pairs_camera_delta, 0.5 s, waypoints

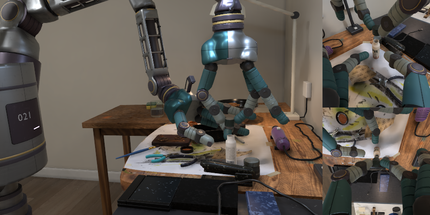R 196 22 771, 6 98 19, 98 -2 -21, 22, tips 0 -26 231, 37 132 230, 0 24 234, -37 136 228. L 171 89 833, 51 51 -69, -85 16 -51, 47, tips 0 39 231, 37 -157 213, 0 -36 234, -37 -164 207. Camera 340, -7 -98 -19

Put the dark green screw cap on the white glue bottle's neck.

R: position x=+0 y=+0 z=+0 grip=-15 thumb thumb_x=+0 thumb_y=+6 thumb_z=-2 index index_x=+0 index_y=+0 index_z=+0 middle middle_x=+0 middle_y=-11 middle_z=-3 ring ring_x=+0 ring_y=+6 ring_z=-4 | L: position x=+29 y=+29 z=-36 rotation rx=+0.2 ry=-0.2 rz=+0.0 grip=-3 thumb thumb_x=+0 thumb_y=-3 thumb_z=+0 index index_x=+0 index_y=-7 index_z=-6 middle middle_x=+0 middle_y=+1 middle_z=+0 ring ring_x=+0 ring_y=-1 ring_z=-1
